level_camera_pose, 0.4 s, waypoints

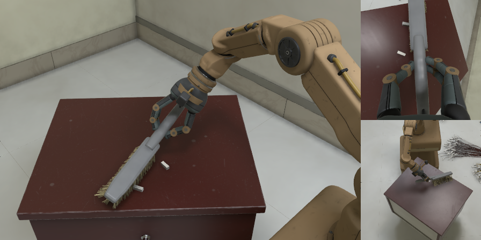R -41 526 638, -60 77 -22, -78 -50 38, 16, tips 0 -17 122, 10 14 122, -10 14 122. Camera 609, 0 62 79, 100 1 0
R490632410440577478422450538016t500500500i500500500m500500500

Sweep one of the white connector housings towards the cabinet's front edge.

R493628405428570496441443557001t500524488i500485494m500483493
